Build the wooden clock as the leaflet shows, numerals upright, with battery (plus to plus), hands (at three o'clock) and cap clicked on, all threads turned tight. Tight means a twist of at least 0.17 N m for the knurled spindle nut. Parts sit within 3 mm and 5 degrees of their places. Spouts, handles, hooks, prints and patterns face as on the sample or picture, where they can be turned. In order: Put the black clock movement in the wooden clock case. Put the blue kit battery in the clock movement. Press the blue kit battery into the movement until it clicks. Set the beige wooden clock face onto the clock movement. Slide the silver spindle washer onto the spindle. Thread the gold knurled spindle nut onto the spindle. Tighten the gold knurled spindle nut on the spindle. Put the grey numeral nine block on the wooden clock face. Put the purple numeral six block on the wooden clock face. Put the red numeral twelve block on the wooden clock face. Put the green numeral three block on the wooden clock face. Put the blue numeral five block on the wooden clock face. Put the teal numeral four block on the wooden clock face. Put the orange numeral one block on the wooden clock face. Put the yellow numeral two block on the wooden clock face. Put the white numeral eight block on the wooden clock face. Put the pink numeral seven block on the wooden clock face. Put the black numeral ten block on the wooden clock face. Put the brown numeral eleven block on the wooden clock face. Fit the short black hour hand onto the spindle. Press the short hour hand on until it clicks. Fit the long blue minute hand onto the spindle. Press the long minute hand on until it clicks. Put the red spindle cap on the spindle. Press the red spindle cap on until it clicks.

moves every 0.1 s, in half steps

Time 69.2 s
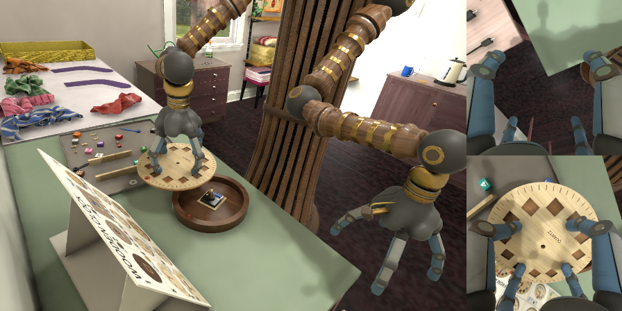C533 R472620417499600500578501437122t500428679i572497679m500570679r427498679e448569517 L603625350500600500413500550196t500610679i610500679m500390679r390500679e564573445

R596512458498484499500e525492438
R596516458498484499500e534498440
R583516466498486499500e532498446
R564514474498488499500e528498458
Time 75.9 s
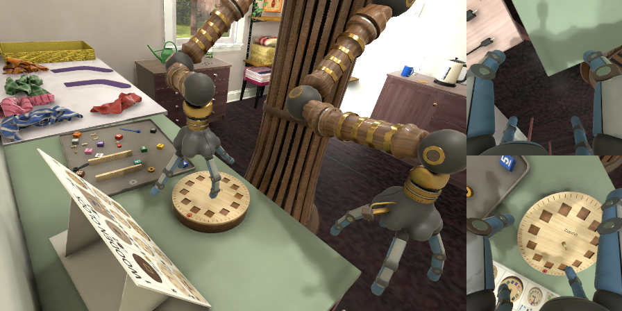C533 R483629410501600500562499422151t500412679i642500662m500583679r360500662e456573510 L603626350500600500413500550196t500610679i610500679m500390679r390500679e564573445

R444500517502540501500t500508500m500488500
R442498516500540503500t500508500m500488500
R444498517499540502500t500508500m500488500e494504518
R444498517500542500500t500508500m500488500
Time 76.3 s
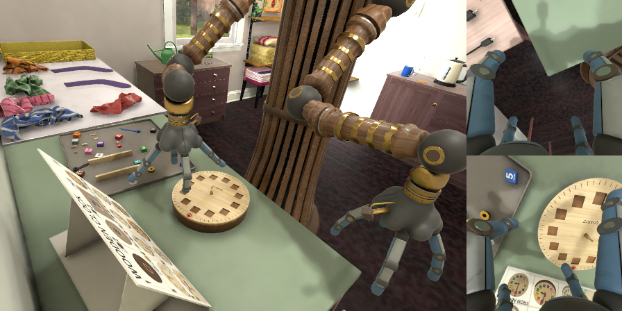C533 R470629413500600499535499406127t500422679i642500662m500568679r360500662e456576516 L603626349500600500413500550196t500610679i610500679m500390679r390500679e564573445

R444498517502542501500t500508500m500488500
R445498515502540501500t500508500m500488500
R445498515500540500500t500511500m500488500
R444498517499540502500t500512500m500488500
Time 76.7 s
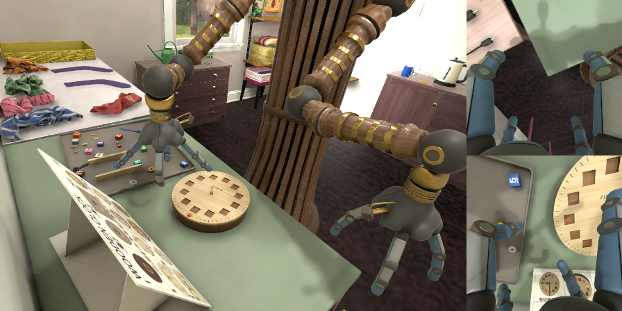C533 R457629417501600500503500400102t500432679i642500662m500554679r360500662e456577519 L603626349500600500413500550196t500610679i610500679m500390679r390500679e564573445

R444498517499540502500t500512500m500488495
R444498517502540501500t500512500m500488490e494496505
R444500517502540501500t500512500m500489488e492494504
R445506515499540502500t500512498m500488489e496498505
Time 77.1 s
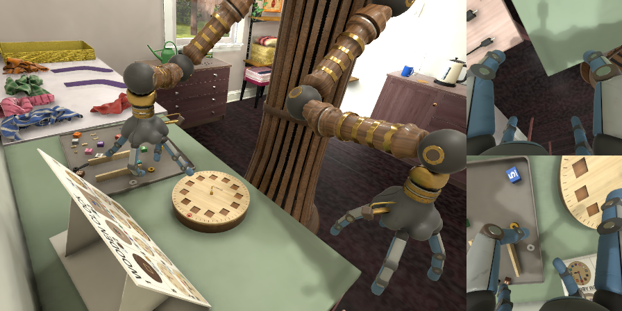C533 R443629420500600500471500404070t500448679i641500662m500539670r360500662e455578522 L603625350500600500413500550196t500610679i610500679m500390679r390500679e564573445

R446514517499540502500t500512492m500489493
R452526516500536500500t500511489m500496497
R460536512500530500500t500512487m500497499
R471540508500522503500t500512491m500497499
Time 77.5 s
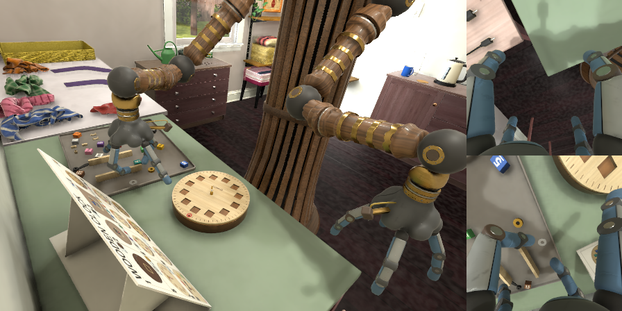C533 R432635423501600500446500416046t500464667i641500662m500530663r360500662e456579524 L603625350500600500413500550196t500610679i610500679m500390679r390500679e564573445

R485538506500512503500
R498528503t500502501i503500497m500493496r496500496
R502514501t500493503i505500496m500499500r494500495
R502506501t500498500
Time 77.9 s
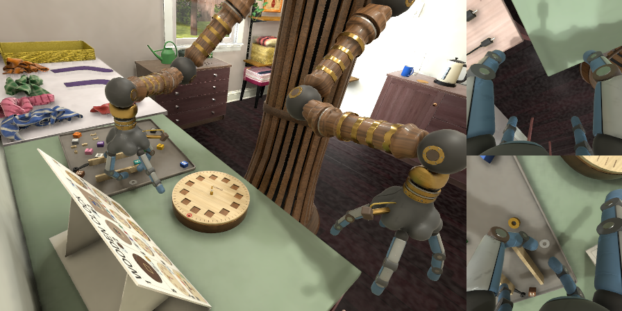C533 R430642424500600500441500419036t500469665i641500662m500525661r360500663e458581524 L603625350500600500413500550196t500610679i610500679m500390679r390500679e564573445

Rt500501498
Rt500505498
Rt500507496i501500499m500494496r500499500
Rt500511494i497500502m500486491r505500504
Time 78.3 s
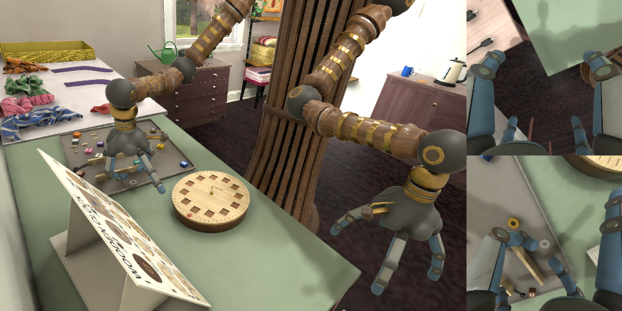C533 R430642424500600500441500419034t500472662i644500659m500526662r354500658e458581524 L603625350500600500413500550196t500610679i610500679m500390679r390500679e564573445

Rt500501501i502500498m500502501r500500499
Rt500497503i505500496m500506504r498500498
Ri503500497
Ri504500496
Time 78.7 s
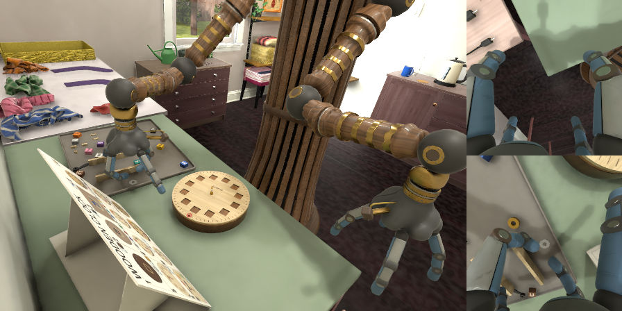C533 R430642424500600500441500419033t500473663i644500659m500526662r354500657e458581524 L603625350500600500413500550196t500610679i610500679m500390679r390500679e564573445

hold
hold
R502502501
R502508501
